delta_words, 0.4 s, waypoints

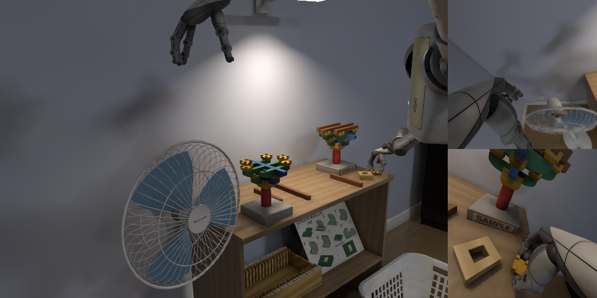R 760 605 1709, -11 99 2, -27 -5 96, 44, tips 14 21 134, 26 81 135, 7 81 136, -11 43 71. L -42 -1 827, 0 100 0, 94 0 -35, 104, tips 9 10 133, 25 -112 135, 6 -113 135, -11 -113 131. Base. Camera 629, -1 26 97, 100 5 0

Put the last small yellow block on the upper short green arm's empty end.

R left 1 down 8 open 1t500500500i500500500m500499500r500500500 L right 0 tipaway 0
